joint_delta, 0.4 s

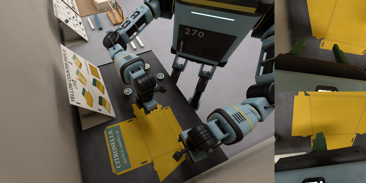R joints 81 31 -71 95 -114 90 -90, 507 -131 885, 6 8 -99, 51 85 10, 0. L joints 84 10 -65 55 62 -91 -5, 594 97 859, -4 -4 -100, -70 -71 6, 80. Torso joints 465. Base. Camera 819 3 1551, -50 -29 -82, -44 90 -4

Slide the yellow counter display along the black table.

R448496497484443441618501 L491488496474491520489500
